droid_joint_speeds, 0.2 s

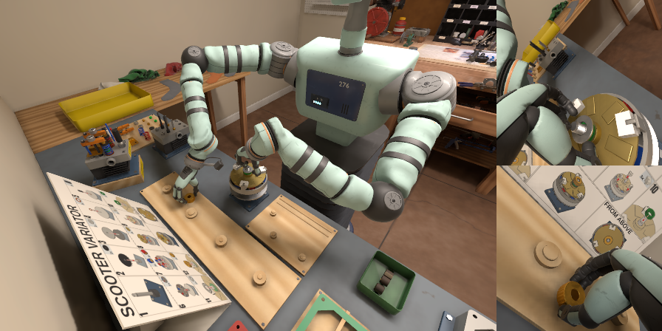R joints 95 58 -110 101 -150 55 -98, 569 -211 14, 0 0 -100, 100 -9 0, 28, tips 13 18 104, 20 59 105, 6 59 105. L joints 65 21 -45 101 98 -95 16, 416 -80 111, 0 0 -100, 0 100 0, 25, tips 13 -13 91, 14 -66 92, 5 -36 62. Torso joints 230. Base. Camera 770 292 580, -52 -54 -66, -70 71 -4

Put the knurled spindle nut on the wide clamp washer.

[0.00, 0.00, 0.00, 0.00, 0.01, 0.00, 0.00, 0.85, 0.007, 0.048, -0.015, -0.002, -0.018, -0.002, -0.004, -0.019, -0.007, 0.12, 0.04, 0.02, 0.03, 0.12, -0.05, 0.10, 0.65, 0.000, 0.006, 0.000, -0.005, -0.009, 0.000, 0.000, 0.000, 0.000, 0.000, 0.000, 0.000, 0.00]
